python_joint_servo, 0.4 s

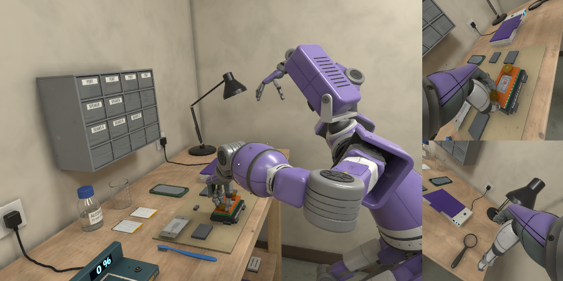R joints 64 126 -1 99 125 -78 6, 377 -423 313, 0 0 -100, 100 0 0, 96, tips 15 -12 123, 21 106 124, 4 106 125, -13 107 122. L joints 151 74 -110 121 99 -56 1, 473 218 65, -1 0 -100, -71 70 1, 31, tips 15 -24 124, 24 -70 126, 6 -70 125, -10 -40 66. Torso joints 316. Base. Camera 248 986 497, 30 -92 -26, -96 -29 -8
right.servo_j([1.125, 2.194, -0.021, 1.722, 2.174, -1.358, 0.113])
right.gripper.move(0.096)
right.move_thumb(0.015, -0.012, 0.123)
right.move_index(0.021, 0.106, 0.124)
right.move_middle(0.004, 0.106, 0.125)
right.move_ring(-0.013, 0.107, 0.122)
left.servo_j([2.640, 1.299, -1.913, 2.107, 1.734, -0.973, 0.016])
left.gripper.move(0.031)
left.move_thumb(0.015, -0.024, 0.124)
left.move_index(0.024, -0.070, 0.126)
left.move_middle(0.006, -0.070, 0.125)
left.move_ring(-0.010, -0.040, 0.066)
torso.move(0.316)
base.move(0.000, 0.000, 0.000)

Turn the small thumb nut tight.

right.servo_j([1.124, 2.195, -0.019, 1.718, 2.175, -1.359, 0.111])
left.servo_j([2.566, 1.209, -1.791, 2.326, 1.190, -1.328, 1.193])
left.move_thumb(0.015, -0.023, 0.124)
torso.move(0.314)
